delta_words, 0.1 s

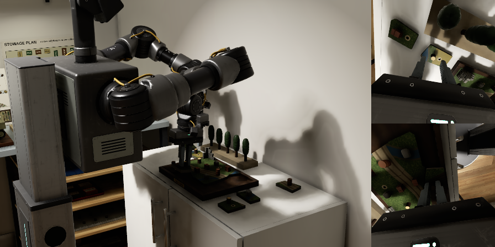R -19 615 1638, -8 100 -5, -87 -9 -49, 14. L 25 623 1888, 0 100 0, 65 0 -76, 36. Base. Camera 1481, -1 28 96, 100 3 0

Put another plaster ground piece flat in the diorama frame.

R down 3 tipaway 0 close 14 L down 3 near 1 B500500500
